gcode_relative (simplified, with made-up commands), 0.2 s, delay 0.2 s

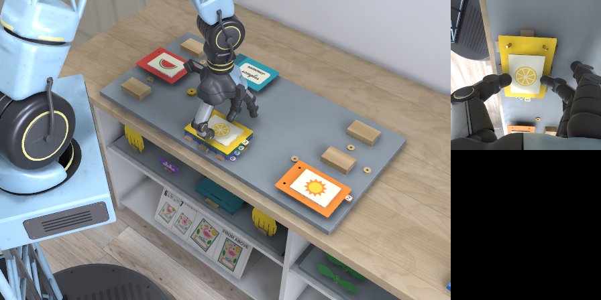R 463 172 57, -2 -1 -100, 84 53 -2, 55, tips 0 -40 165, 30 95 176, 0 39 169, -30 94 176. Camera 183 -741 973, 21 66 -72, 95 -31 0

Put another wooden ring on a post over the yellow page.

G91 G1 X1.2 Y-0.2 Z3.1 A0.0 B0.1 C0.5 S55.8
M100 (thumb) 0.0 4.9 -6.2
M100 (index) 0.0 12.2 -9.4
M100 (middle) 0.0 -3.2 -6.3
M100 (ring) 0.0 8.0 -6.7
